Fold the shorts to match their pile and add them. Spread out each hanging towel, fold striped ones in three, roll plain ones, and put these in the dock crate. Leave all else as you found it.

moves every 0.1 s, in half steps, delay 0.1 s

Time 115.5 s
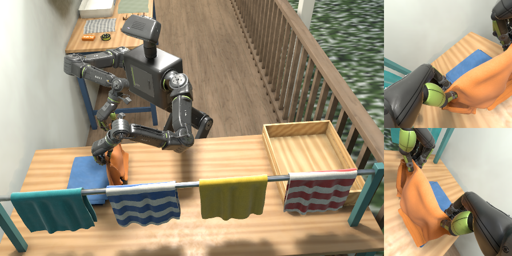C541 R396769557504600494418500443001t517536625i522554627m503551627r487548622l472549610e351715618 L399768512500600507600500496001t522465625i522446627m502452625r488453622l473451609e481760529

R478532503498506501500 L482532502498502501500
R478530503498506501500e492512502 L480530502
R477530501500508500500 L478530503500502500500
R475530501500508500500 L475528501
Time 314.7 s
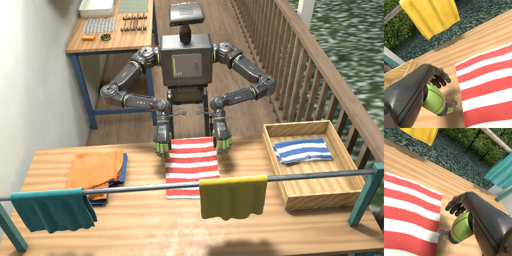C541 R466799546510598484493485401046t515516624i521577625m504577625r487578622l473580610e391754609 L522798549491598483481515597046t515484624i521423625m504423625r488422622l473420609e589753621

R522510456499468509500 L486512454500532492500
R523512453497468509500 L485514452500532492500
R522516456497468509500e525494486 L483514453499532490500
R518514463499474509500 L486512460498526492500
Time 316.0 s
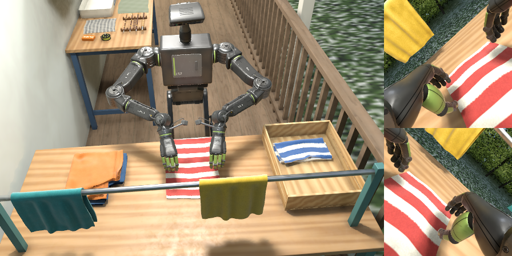C541 R472803533506599485523484404046t515516624i521577625m504577625r487578622l473580610e398752605 L518803535495599485511516598046t515484624i521423625m504423625r488422622l473420609e582753616

B525500500
B536500500
B542500500
B544500500
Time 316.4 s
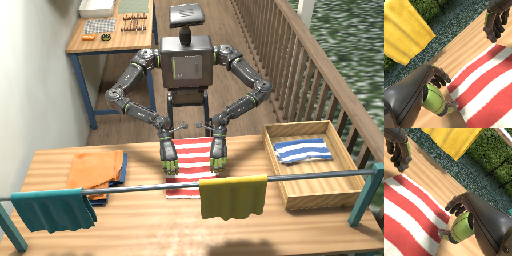C541 R473803521506599485523484404046t515516624i521577625m504577625r487578622l473580610e399753591 L519803524495599485511516598046t515484624i521423625m504423625r488422622l473420609e583753602

B539500500
B531500500
B518500500
hold
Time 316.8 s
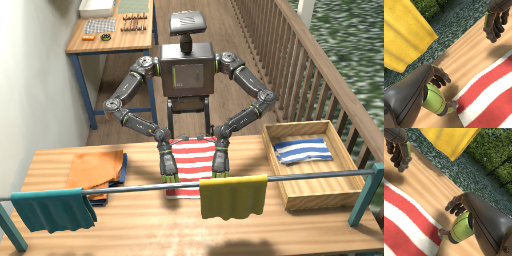C541 R474804505506599486523485404046t515516624i521577625m504577625r487578622l473580610e399752578 L520804507495599485511515598046t515484624i521423625m504423625r488422622l473420609e584753589

hold
hold
R499500498
hold
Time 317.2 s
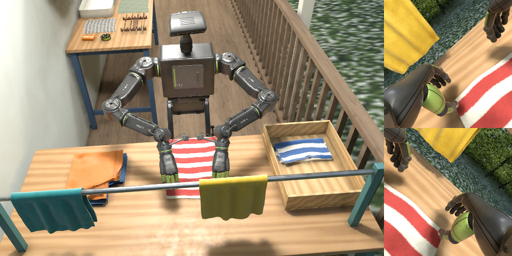C541 R474803506506599485523484404046t515516624i521577625m504577625r487578622l473580610e400752578 L520802509495599484511516598046t515484624i521423625m504423625r488422622l473420609e584753589

hold
hold
hold
R499504503 L499504503
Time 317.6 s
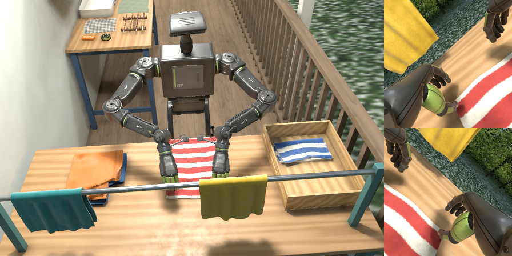C541 R474804505506599485523485404046t515516624i521577625m504577625r487578622l473580610e400752578 L520803508495599485511515598046t515484624i521423625m504423625r488422622l473420609e584753589

R498514501 L498514501
R497526499 L497524499
R497532499 L497530499
R497534499 L496532501
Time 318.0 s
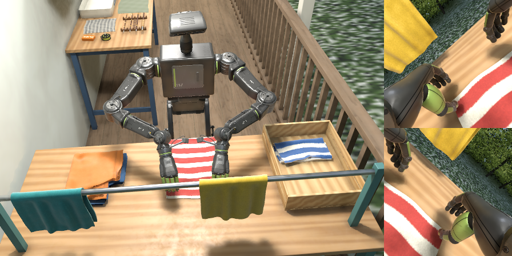C541 R473808505506599485523484404046t515516624i521577625m504577625r487578622l473580610e400755578 L519807507495599485511516598046t515484624i521423625m504423625r488422622l473420609e583756588

R496534499 L496530501
R496534499 L497532499499500498500
R498532501 L497530499
R498526501 L498524501
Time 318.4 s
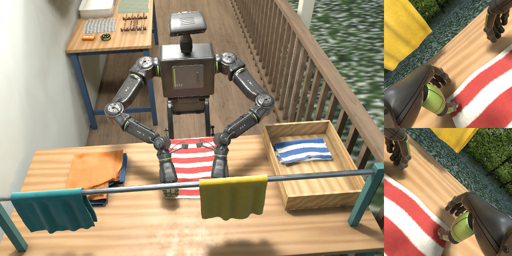C541 R473817504506599485523485404046t515516624i521577625m504577625r487578622l473580610e401759579 L519816506496599485511515598046t515484624i521423625m504423625r488422622l473420609e581759588

R498518501 L498516501
R498508501 L498506501
hold
hold
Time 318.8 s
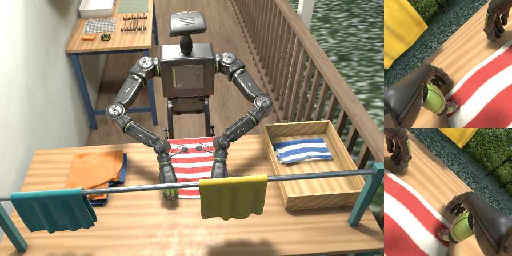C541 R472820504506599485523484404046t515516624i521577625m504577625r487578622l473580610e401761579 L518818506496599485511516598046t515484624i521423625m504423625r488422622l473420609e580761588

L501498502500502500500
hold
L501498502
hold
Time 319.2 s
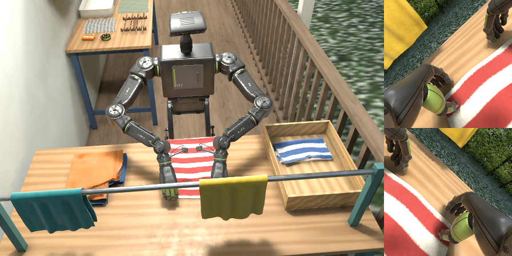C541 R472820504506599485523484404046t515516624i521577625m504577625r487578622l473580610e401761579 L518818506496599485512515598046t515484624i521423625m504423625r488422622l473420609e580761588

R501502502 L499502503
R500506500 L501506502
R501506502 L500506500
R501502502
